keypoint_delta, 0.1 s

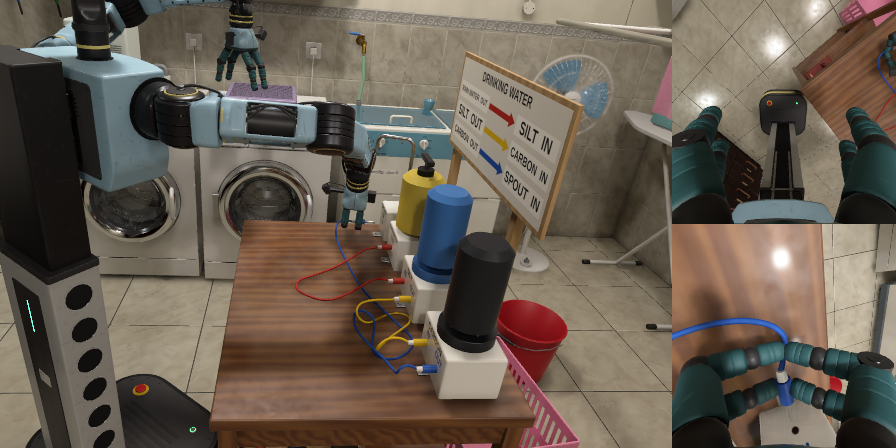R 94 627 1253, -1 97 24, 10 -24 97, 0, tips 19 -6 109, 19 7 108, -19 12 107, -19 -11 107. L -230 279 1367, 0 100 0, 82 0 -58, 112, tips 19 66 131, 19 -66 131, -19 -66 131, -19 66 131. Base. Camera 652, 4 45 89, 100 -8 0

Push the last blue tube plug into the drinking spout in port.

R506500500501500500501500500t500512488i500483484m500482485r500518484 L500500500 B500500500
